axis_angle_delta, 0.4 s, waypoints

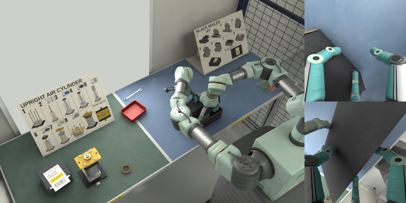R 502 11 119, 19 2 -98, -98 -7 -20, 106, tips 0 -60 146, 52 30 147, -53 32 147. L 655 38 64, 11 -13 -99, 99 7 10, 83, tips 0 50 147, 43 -23 147, -43 -25 147. Base. Camera -219 783 1318, 57 -35 -75, -51 -86 2

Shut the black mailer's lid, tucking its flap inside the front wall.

right position: -0.7 0.0 -2.1; rotation: -0.42 0.90 0.11 1.0; gripper: 10.3; thumb: 0.0 -0.1 0.0; index: 0.1 0.0 0.0; middle: 0.1 -0.4 0.0
left position: -0.1 -0.1 -0.1; rotation: -0.40 -0.12 0.91 0.3; gripper: 8.5; thumb: 0.0 0.0 -0.1; index: 0.0 -0.5 0.0; middle: -0.1 -0.1 0.0
base: 0.0 0.0 0.0
